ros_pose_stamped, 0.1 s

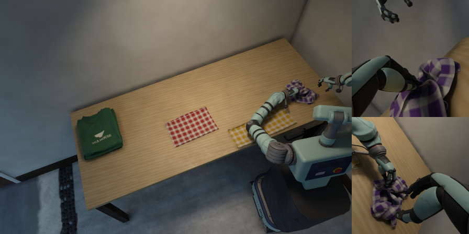R 492 -241 1002, 0 0 -100, 91 42 0, 38, tips 12 14 105, 18 65 105, 4 65 105. L 575 -159 851, 16 -66 -73, -18 71 -68, 0, tips 11 -39 104, 18 -39 105, 3 -41 107. Base. Camera -332 757 2394, 51 -1 -86, -18 -98 -9
right_pose: {position: {x: 0.4922, y: -0.2411, z: 1.0018}, orientation: {x: 0.538, y: 0.843, z: 0.001, w: 0.001}}
right_gripper: {position: 0.0379}
right_thumb: {thumb_x: 0.0124, thumb_y: 0.0142, thumb_z: 0.1046}
right_index: {index_x: 0.0180, index_y: 0.0649, index_z: 0.1050}
right_middle: {middle_x: 0.0037, middle_y: 0.0645, middle_z: 0.1050}
left_pose: {position: {x: 0.5749, y: -0.1586, z: 0.8509}, orientation: {x: -0.113, y: 0.924, z: -0.363, w: 0.042}}
left_gripper: {position: 0.0000}
left_thumb: {thumb_x: 0.0106, thumb_y: -0.0391, thumb_z: 0.1043}
left_index: {index_x: 0.0183, index_y: -0.0392, index_z: 0.1045}
left_middle: {middle_x: 0.0032, middle_y: -0.0410, middle_z: 0.1067}
base: {forward: 0.0000, left: 0.0000, turn_left: 0.000}

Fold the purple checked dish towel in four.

right_pose: {position: {x: 0.4897, y: -0.2412, z: 0.9990}, orientation: {x: 0.534, y: 0.845, z: 0.011, w: 0.010}}
right_gripper: {position: 0.0380}
right_thumb: {thumb_x: 0.0125, thumb_y: 0.0140, thumb_z: 0.1046}
right_middle: {middle_x: 0.0037, middle_y: 0.0646, middle_z: 0.1050}
left_pose: {position: {x: 0.5753, y: -0.1579, z: 0.8568}, orientation: {x: -0.113, y: 0.924, z: -0.363, w: 0.041}}
left_thumb: {thumb_x: 0.0170, thumb_y: -0.0695, thumb_z: 0.0876}
left_index: {index_x: 0.0146, index_y: -0.0190, index_z: 0.0923}
left_middle: {middle_x: 0.0046, middle_y: -0.0271, middle_z: 0.0986}
base: {forward: -0.0001, left: 0.0000, turn_left: 0.000}
